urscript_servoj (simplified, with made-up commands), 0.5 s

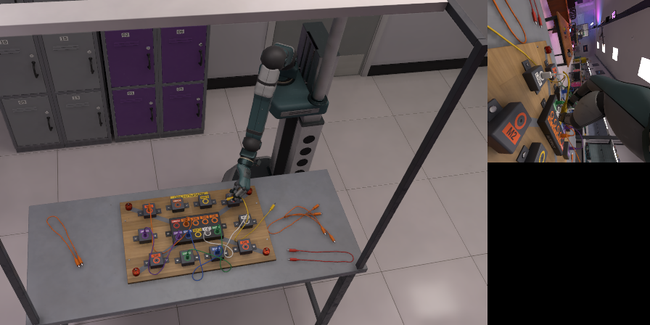R joints -58 47 112 -41 -43, 403 522 108, 61 20 -77, -3 97 23, 2, tips 14 34 124, 16 58 125, 7 45 64. Torso joints 744. Base. Camera 830 1697 1846, -23 -60 -77, -96 25 10
servoj([-1.0079, 0.8265, 1.9547, -0.7186, -0.7445])
rq_move(249)
set_thumb([0.014, 0.034, 0.124])
set_index([0.016, 0.058, 0.125])
set_middle([0.007, 0.045, 0.064])
set_torso([0.744])
set_base([0.000, 0.000, 0.0000])

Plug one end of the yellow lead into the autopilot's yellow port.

servoj([-0.9728, 0.8161, 1.8069, -0.5155, -0.3781])
rq_move(255)
set_thumb([0.016, 0.041, 0.122])
set_index([0.016, 0.053, 0.124])
set_middle([0.007, 0.045, 0.065])
set_base([0.000, 0.000, 0.0001])
